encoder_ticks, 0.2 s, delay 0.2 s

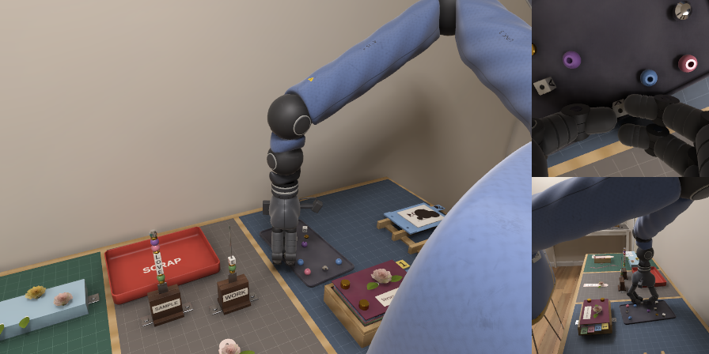R joints 114 24 -120 123 -62 8 36, 608 -58 10, 0 0 -100, -85 52 0, 3, tips 0 -15 158, 15 13 160, -15 9 159. Torso joints 599. Camera -28 330 609, 78 -42 -46, -48 -88 -1
3349,2322,679,3448,1343,2141,2463,3,0,-15,158,15,13,160,-15,9,159,599

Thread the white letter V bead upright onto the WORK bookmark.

3355,2325,683,3451,1340,2147,2463,0,0,-11,157,15,7,158,-15,9,159,599
